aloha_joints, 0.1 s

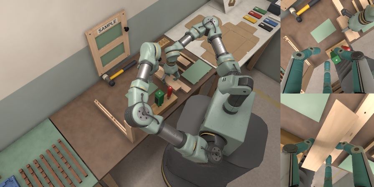R joints 112 54 -114 124 -107 91 -28, 395 -247 85, -4 5 -100, -39 -92 -3, 54, tips 0 -46 147, 23 19 145, -23 19 145. L joints 122 12 -86 87 -97 106 -69, 455 -53 332, 13 -22 -97, -43 -89 14, 43, tips 0 30 147, 26 -15 147, -25 -15 146. Torso joints 275. Base. Camera 161 580 1233, 26 -47 -84, -89 -45 -3
[2.129, 0.202, -1.497, 1.524, -1.701, 1.848, -1.199, 0.30, 0.000, 0.030, 0.147, 0.026, -0.015, 0.147, -0.025, -0.015, 0.146, 1.954, 0.945, -1.988, 2.170, -1.865, 1.590, -0.493, 0.38, 0.000, -0.046, 0.147, 0.023, 0.019, 0.145, -0.023, 0.019, 0.145, 0.275, 0.000, 0.000, 0.000]

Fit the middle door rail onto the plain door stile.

[2.027, 0.406, -1.347, 1.811, -1.782, 1.672, -0.504, 0.30, 0.000, 0.029, 0.146, 0.026, -0.015, 0.147, -0.026, -0.015, 0.146, 2.066, 0.995, -1.910, 2.022, -1.612, 1.728, -0.606, 0.29, 0.000, -0.029, 0.143, 0.029, 0.009, 0.145, -0.029, 0.009, 0.145, 0.276, 0.000, 0.000, -0.001]
